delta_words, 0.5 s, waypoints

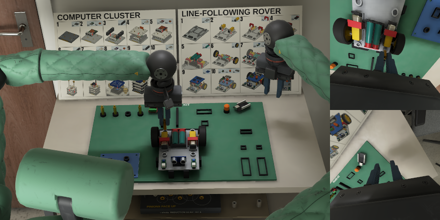R 294 1071 1375, 0 100 0, 86 0 -51, 30. L -51 1101 1286, 0 100 0, -100 0 2, 8. Camera 1190, -3 64 77, 100 4 0

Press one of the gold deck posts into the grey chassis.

R left 1 L down 10 away 1 tipaway 0 close 8
